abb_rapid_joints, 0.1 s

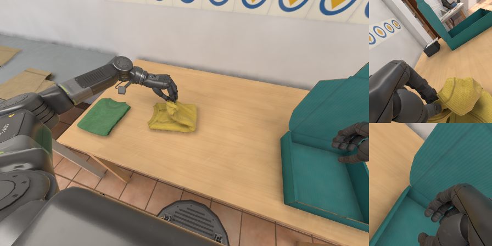R joints 114 86 -104 136 -113 71 -126, 377 -316 203, 0 0 -100, 100 0 0, 26, tips 15 26 124, 21 68 125, 4 67 126, -13 67 122, -28 70 109. L joints 62 59 -65 83 138 -59 -79, 495 220 127, 9 -46 -88, -17 87 -47, 0, tips 16 -36 125, 22 -51 126, 8 -50 127, -13 -48 122, -28 -49 110. Torso joints 284. Base. Head 18 51. Camera 86 24 565, 56 20 -80, 32 -95 -2
T_ROB_R: MoveAbsJ [114.1,86.2,-103.6,136.2,-112.6,71.3,-126.3], vmax, fine, tool0;
T_ROB_R: g_MoveTo 26.3;
T_ROB_R: Set_thumb [15.0,26.0,124.1];
T_ROB_R: Set_index [20.9,67.7,125.1];
T_ROB_R: Set_middle [3.9,67.0,125.6];
T_ROB_R: Set_ring [-12.8,67.4,121.7];
T_ROB_R: Set_little [-27.8,69.8,109.3];
T_ROB_L: MoveAbsJ [62.2,59.2,-65.5,83.4,138.3,-58.9,-78.7], vmax, fine, tool0;
T_ROB_L: g_MoveTo 0.0;
T_ROB_L: Set_thumb [16.4,-36.4,125.3];
T_ROB_L: Set_index [21.8,-51.2,125.9];
T_ROB_L: Set_middle [8.3,-49.6,126.7];
T_ROB_L: Set_ring [-12.7,-47.6,122.0];
T_ROB_L: Set_little [-27.9,-49.2,109.6];
Set_torso [283.7];
Set_base [0.0,0.0,0.0];
Set_head [18.5,50.9];

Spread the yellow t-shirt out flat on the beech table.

T_ROB_R: MoveAbsJ [114.1,86.2,-103.6,136.2,-112.5,71.3,-126.3], vmax, fine, tool0;
T_ROB_R: g_MoveTo 26.5;
T_ROB_R: Set_thumb [15.0,25.9,124.1];
T_ROB_R: Set_index [21.0,68.0,125.5];
T_ROB_R: Set_middle [3.9,67.5,125.7];
T_ROB_R: Set_ring [-12.8,67.5,121.7];
T_ROB_R: Set_little [-27.8,69.2,109.4];
T_ROB_L: MoveAbsJ [58.9,60.0,-64.5,80.2,142.9,-60.9,-85.2], vmax, fine, tool0;
T_ROB_L: Set_thumb [19.0,-70.7,109.4];
T_ROB_L: Set_index [18.8,-31.0,116.8];
T_ROB_L: Set_middle [4.6,-37.5,120.4];
T_ROB_L: Set_ring [-12.7,-47.5,122.0];
T_ROB_L: Set_little [-27.8,-49.1,109.6];
Set_base [-0.1,0.2,0.0];
